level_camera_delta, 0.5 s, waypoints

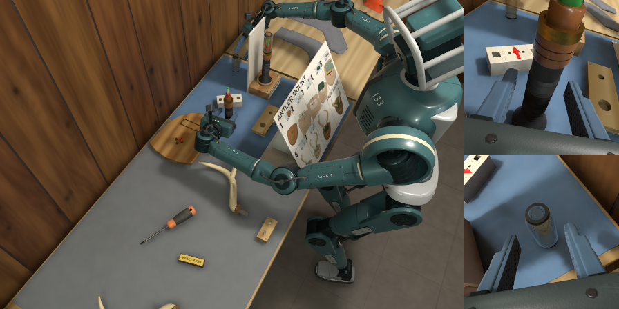R 24 1115 1317, -57 62 -53, -68 0 73, 49. L -32 1099 965, 36 33 87, 93 0 -38, 52. Base. Camera 1187, -1 82 58, 100 1 0

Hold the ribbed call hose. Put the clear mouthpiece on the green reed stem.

R481522481500500500500 L507506516
